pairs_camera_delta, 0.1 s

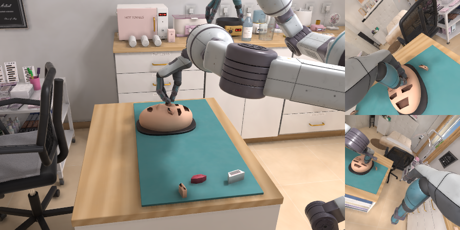R 237 -426 1354, 0 90 44, -100 -1 1, 119, tips 21 -14 152, 30 130 154, 6 130 155. L -11 -70 1194, 1 93 36, 99 -7 15, 0, tips 21 -49 154, 30 -68 155, 6 -65 155. Base. Camera 1371, 0 -90 -44

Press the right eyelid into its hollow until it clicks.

R: position x=+0 y=+0 z=+0 | L: position x=+1 y=+9 z=+4 rotation rx=+0.2 ry=+0.3 rz=-0.6 grip=+1 thumb thumb_x=+1 thumb_y=-7 thumb_z=-2 index index_x=+0 index_y=+6 index_z=-2 middle middle_x=+0 middle_y=+3 middle_z=-1 | base forward=+0 left=+0 turn_left=+0.0
